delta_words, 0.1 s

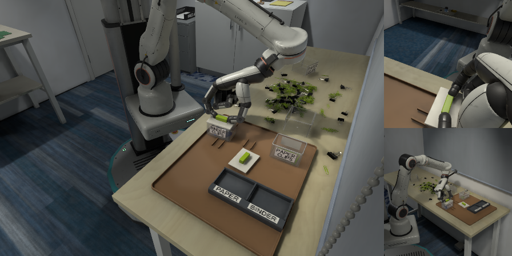R 82 448 601, -23 89 -39, -86 0 51, 19, tips 25 39 154, 24 94 156, 9 64 89, -15 62 79, -31 60 72. Camera 507, -2 62 79, 100 3 0

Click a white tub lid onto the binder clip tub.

R left 1 tipaway 0 close 2t500499500i500501500m500500500r501501499l501500500
